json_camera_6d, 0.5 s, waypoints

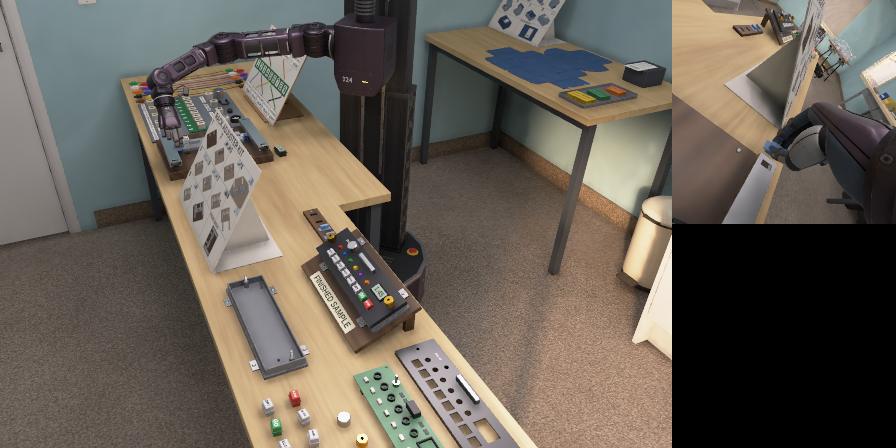R -500 -256 1883, 2 84 54, 39 49 -78, 3, tips 13 31 104, 19 47 105, 6 47 105, -8 34 49, -17 32 45. Base. Camera 1707, 0 -83 -55
{"arm": {"position": [-0.500, -0.256, 1.883], "rotation": [0.921, -0.222, 0.319, 0.389, 0.491, -0.780], "gripper": 0.003, "thumb": [0.013, 0.031, 0.104], "index": [0.019, 0.047, 0.105], "middle": [0.006, 0.047, 0.105], "ring": [-0.008, 0.034, 0.049], "little": [-0.017, 0.032, 0.045]}, "base": [0.000, 0.000, 0.000]}

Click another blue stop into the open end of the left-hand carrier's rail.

{"arm": {"position": [-0.516, -0.240, 1.893], "rotation": [0.921, -0.218, 0.323, 0.389, 0.495, -0.777], "gripper": 0.000, "thumb": [0.015, 0.051, 0.095], "index": [0.017, 0.035, 0.100], "middle": [0.004, 0.036, 0.099], "ring": [-0.009, 0.034, 0.048], "little": [-0.017, 0.032, 0.046]}, "base": [0.000, 0.000, 0.000]}
